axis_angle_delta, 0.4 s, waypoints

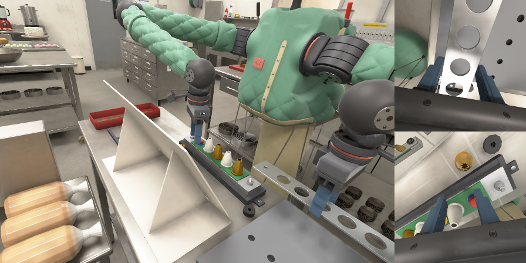R 547 95 928, 0 0 -100, -31 -95 0, 44. L 489 496 964, 0 0 -100, 100 5 0, 52. Camera 889 602 1273, -50 -73 -47, -84 53 7

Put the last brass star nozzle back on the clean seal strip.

right position: 3.2 -2.9 -1.0; rotation: 0.02 -0.01 1.00 20.7
left position: 0.0 0.1 0.1; rotation: -0.90 0.37 -0.24 0.1; gripper: 4.2
